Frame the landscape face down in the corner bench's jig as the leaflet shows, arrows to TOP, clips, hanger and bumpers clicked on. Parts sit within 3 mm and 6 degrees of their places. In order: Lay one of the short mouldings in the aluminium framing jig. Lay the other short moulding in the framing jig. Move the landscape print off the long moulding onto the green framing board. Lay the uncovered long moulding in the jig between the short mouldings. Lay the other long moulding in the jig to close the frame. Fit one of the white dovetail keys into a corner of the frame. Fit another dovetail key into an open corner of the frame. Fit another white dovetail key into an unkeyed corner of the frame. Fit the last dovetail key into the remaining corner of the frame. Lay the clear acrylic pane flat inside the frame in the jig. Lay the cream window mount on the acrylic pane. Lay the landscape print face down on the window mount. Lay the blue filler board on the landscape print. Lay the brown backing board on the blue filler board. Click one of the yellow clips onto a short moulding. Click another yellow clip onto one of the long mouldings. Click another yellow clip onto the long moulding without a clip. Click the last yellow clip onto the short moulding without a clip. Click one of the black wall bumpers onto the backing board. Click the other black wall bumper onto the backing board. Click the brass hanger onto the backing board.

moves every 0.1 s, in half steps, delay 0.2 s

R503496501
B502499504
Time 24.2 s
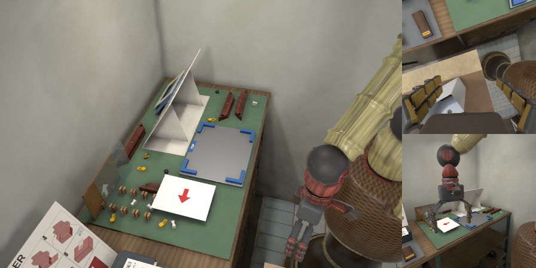C544 R560700363501600500553499585132e628570416

B506496513
B513491527
B520487541
B527484554
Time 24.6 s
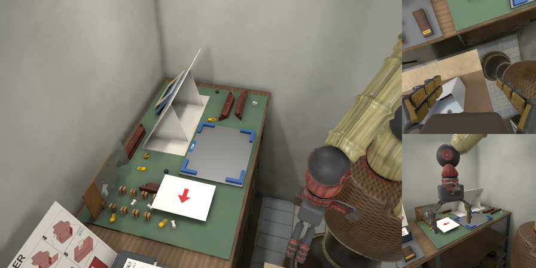C544 R562700362501600500550499587132e627570418

B533481564
B537478572
B540477578
R503498501 B541477582
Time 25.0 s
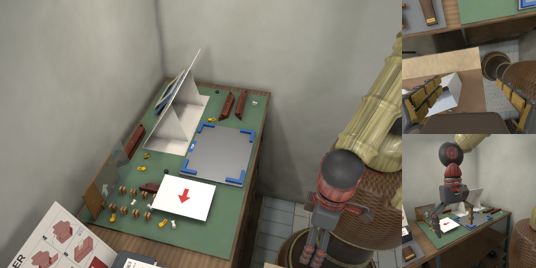C544 R568700359501600500535499594132e624570425

B541477582
B540477579
B538478574
B534480567
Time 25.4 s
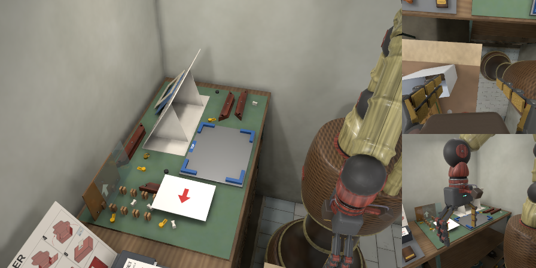C544 R578700356501600501513499599132e617570432

B529483558
B523486546
B516490533
B509494518
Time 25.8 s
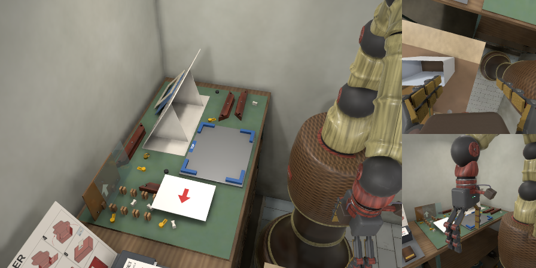C544 R585700355500600501496499600132e612570437

hold
hold
hold
hold
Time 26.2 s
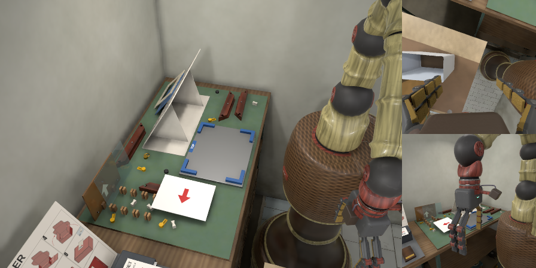C544 R587700355500600501493499600132e610570438

hold
R494500525500496500460
R488504549500492500460
R480508580500488500460
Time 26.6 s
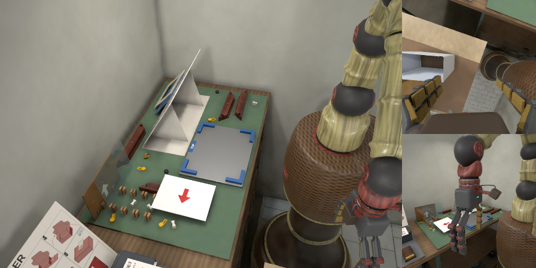C544 R586700356501600501492499600132e610570439

R473510601500484500500
R467514614501482502460
R467516619501480502460
R466516617501480502460
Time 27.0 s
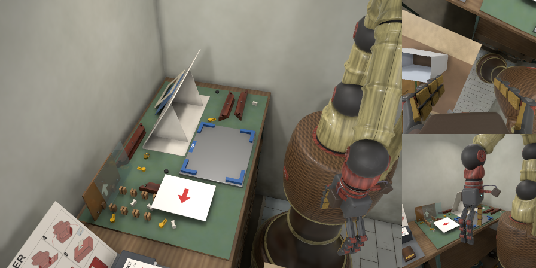C544 R581703375501600500482500598117e611567451

R466516617503480501460
R467516619503482501460
R467516619503482501461
R467516619503480501500
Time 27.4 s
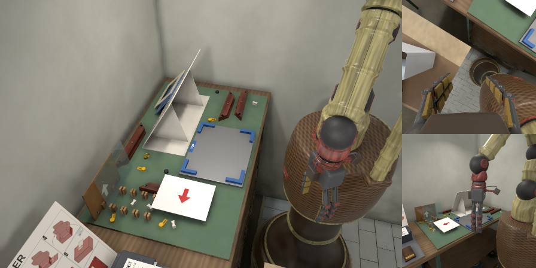C544 R574706398501600499469501595080e614566463

R465516619503480501500
R465516619503480503500
R465514619503480503500
R465514619503480503500
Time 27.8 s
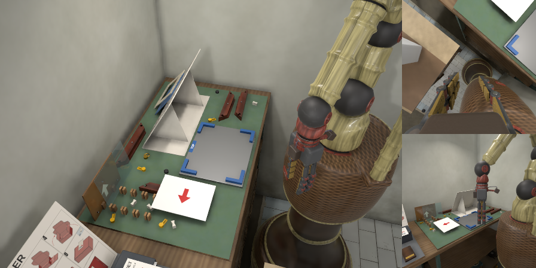C544 R567710421501600499456501590050e619566472

R465514621503480501500
R465516621503482501500
R465516619503482503500
R465516619505480502500
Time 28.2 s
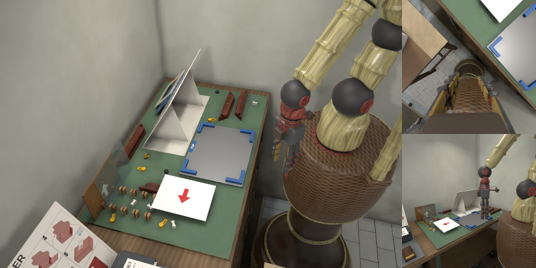C544 R560714444501600498444502583050e623566473

R465516621505480502500
R464516622504480501500
R464516622504480501500
R464516622505480502500
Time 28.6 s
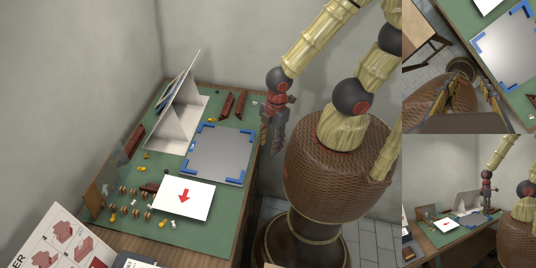C544 R553717468501600498434502575050e618567472

R465514621505480502500
R465514621504482501500
R465514621504482501500
R464516622504480501500
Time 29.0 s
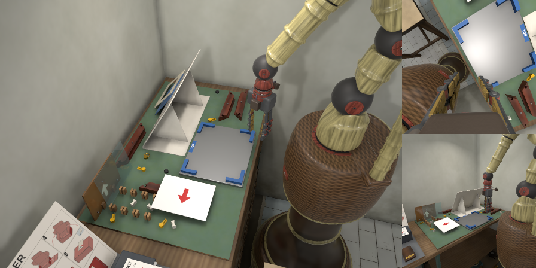C544 R546721491501600499424502565050e606568476

R465516621504480501500
R465516621503480501500
R465516621503480501500
R465516619504480501500
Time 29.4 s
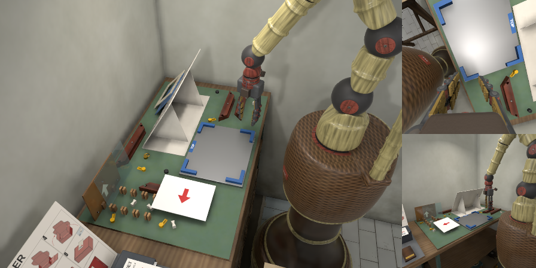C544 R539725515501600499416501554050e594572486

R465516619504480501500
R465516619503480501500
R465514619503482501500
R465514615504482501500
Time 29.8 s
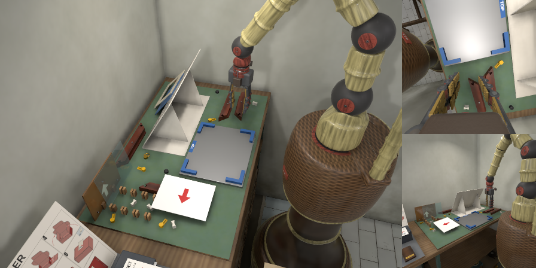C544 R532728538500600498409501542050e584577499

R467514608504482501500
R475520584503486501500
R482526556503490501500
R491528527
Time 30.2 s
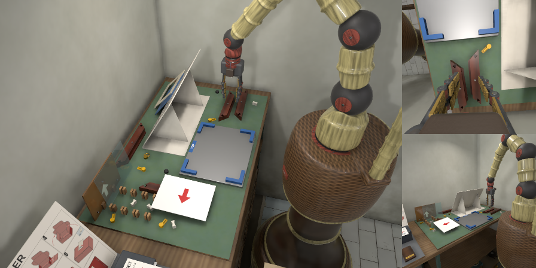C544 R526732560500600499405501531050e577584512

R496524508
R502514499
hold
R502498499500500500500
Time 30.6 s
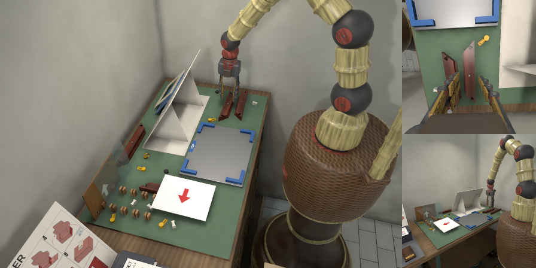C544 R525738563500600500404500529050e574588516

hold
hold
hold
hold
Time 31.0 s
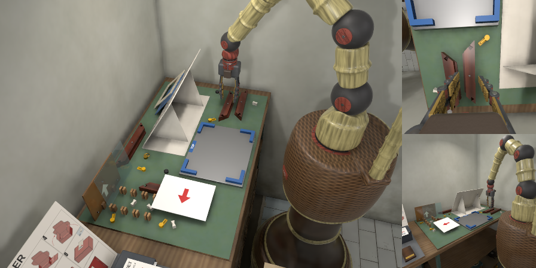C544 R525738563500600500404500529050e574588516

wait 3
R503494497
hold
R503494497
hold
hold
